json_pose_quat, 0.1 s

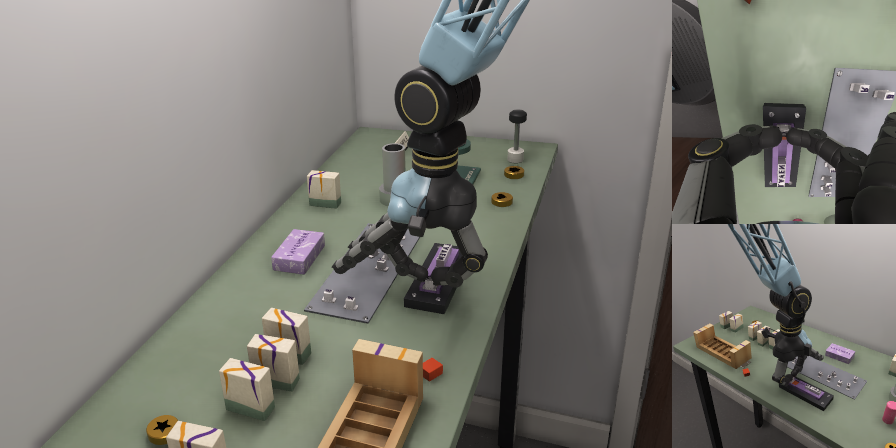R 582 -246 36, 4 -1 -100, 97 -26 4, 5, tips 0 -15 158, 30 126 156, 0 13 160, -30 125 157. Camera 563 624 606, 15 -87 -48, -99 -13 -7
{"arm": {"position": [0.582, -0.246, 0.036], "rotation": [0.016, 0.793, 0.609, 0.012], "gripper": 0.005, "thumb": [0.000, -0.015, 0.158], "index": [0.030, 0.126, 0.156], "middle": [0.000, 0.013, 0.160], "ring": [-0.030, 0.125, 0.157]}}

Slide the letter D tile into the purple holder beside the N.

{"arm": {"position": [0.579, -0.258, 0.035], "gripper": 0.000, "thumb": [0.000, -0.010, 0.156], "middle": [0.000, 0.006, 0.157], "ring": [-0.030, 0.128, 0.154]}}
